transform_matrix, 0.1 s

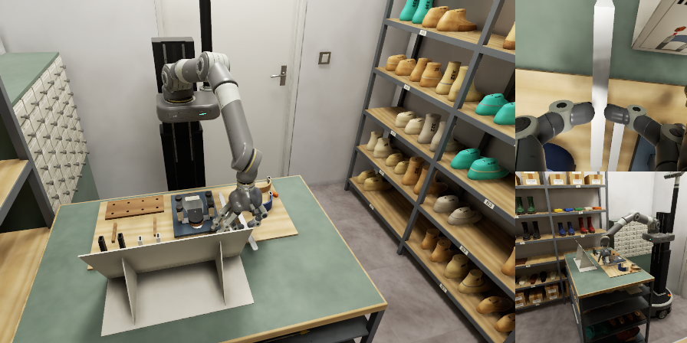R 760 152 56, 2 0 -100, 5 -100 0, 10, tips 0 -20 158, 30 109 169, 0 14 160, -30 109 169. Base. Camera 1594 -71 858, -80 25 -55, 27 96 4
matrix: 0.999 0.048 0.024 0.760 0.048 -0.999 -0.001 0.152 0.024 0.002 -1.000 0.056; gripper: 0.010; thumb: 0.000 -0.020 0.158; index: 0.030 0.109 0.169; middle: 0.000 0.014 0.160; ring: -0.030 0.109 0.169
base: 0.000 0.000 0.000

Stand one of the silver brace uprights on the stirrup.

matrix: 0.975 0.195 0.108 0.758 0.194 -0.981 0.020 0.152 0.110 0.001 -0.994 0.111; gripper: 0.000; thumb: 0.000 -0.013 0.155; index: 0.030 0.105 0.171; middle: 0.000 0.003 0.154; ring: -0.030 0.105 0.171
